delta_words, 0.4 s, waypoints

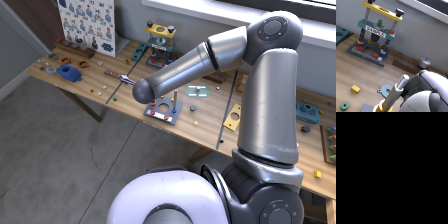R -75 467 351, -33 91 25, 61 1 79, 7, tips 13 25 104, 13 52 105, 5 37 55, -8 35 49. Base. Head -6 63. Camera 616, 0 89 45, 100 0 0

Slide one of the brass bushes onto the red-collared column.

R down 22 tipright 1 close 7t500508498i501493498m500500501r500500501 B500500500 E500499
